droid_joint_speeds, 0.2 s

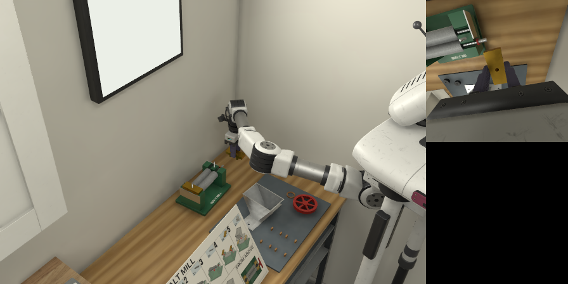R joints -40 97 101 74 79 82 128, 856 37 168, -1 -1 -100, 33 -94 0, 32. Torso joints 677. Base. Camera -269 1091 1432, 61 -50 -62, -63 -78 1

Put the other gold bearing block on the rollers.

[0.19, -0.04, -0.02, -0.82, -0.03, 0.14, 0.63, 1.00, 0.000, 0.000, 0.000, 0.00]
